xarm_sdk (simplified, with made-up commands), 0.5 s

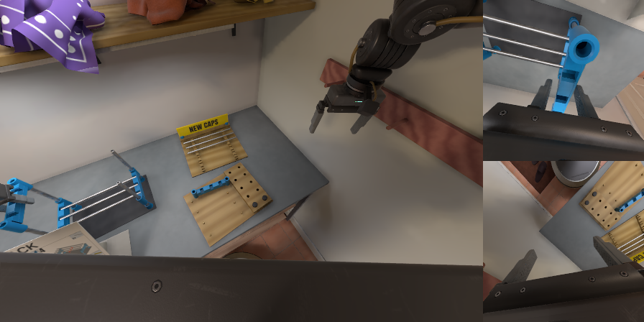R 495 -254 440, 0 0 -100, 0 100 0, 110. L 315 738 249, 22 14 -97, -54 84 0, 44. Base. Head 1 54. Camera 143 2 774, 57 1 -82, 2 -100 0
right.set_servo_cartesian([495.1, -254.2, 440.5, -179.9, 0.3, -179.9])
right.set_gripper_position(850)
left.set_servo_cartesian([314.7, 738.1, 249.0, 179.9, 15.1, -147.2])
left.set_gripper_position(338)
base.move(0.0, 0.0, 0.0)
head.move(1.4, 54.5)

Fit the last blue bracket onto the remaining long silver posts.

right.set_servo_cartesian([495.2, -254.4, 440.3, -180.0, 0.3, -179.9])
left.set_servo_cartesian([315.6, 736.6, 267.5, 180.0, 14.9, -147.2])
